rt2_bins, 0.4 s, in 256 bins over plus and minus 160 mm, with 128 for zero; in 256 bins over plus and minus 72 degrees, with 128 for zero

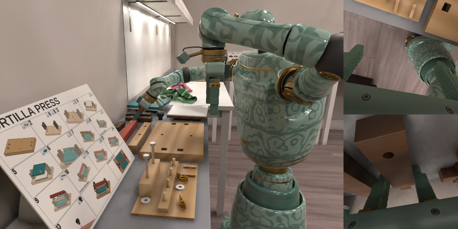R 619 -300 19, 54 -21 -81, 36 93 0, 35. L 439 285 224, -1 0 -100, -26 -97 0, 110. Base. Camera 692 919 397, -20 -94 -29, -98 21 -1

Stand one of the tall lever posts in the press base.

0 128 128 138 128 128 128 254 128 128 128 128 128 128 0 128 128 128
